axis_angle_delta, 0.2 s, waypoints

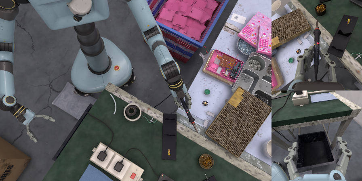R 545 -307 734, 68 54 -50, 60 -80 -3, 104. L 613 402 849, 57 27 -78, 12 -96 -25, 18. Camera 789 122 1848, -30 7 -95, 24 97 -1

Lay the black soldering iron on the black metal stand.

right position: 0.0 0.0 0.0
left position: 3.3 -5.2 -0.8; rotation: -0.05 0.01 -1.00 18.5; gripper: 0.0
